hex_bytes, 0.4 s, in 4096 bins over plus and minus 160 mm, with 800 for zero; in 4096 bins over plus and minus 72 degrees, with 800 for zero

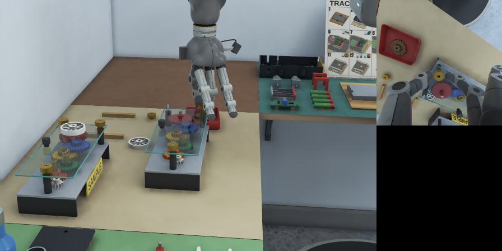R 42 486 1371, 0 100 0, 35 0 -94, 29, tips 0 -28 176, 30 121 161, 0 24 178, -30 124 157. Base. Camera 603, 0 37 93, 100 -1 0

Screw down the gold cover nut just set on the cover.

8017FF800800800834E4080084E8018008008008007B2801800800800800800800
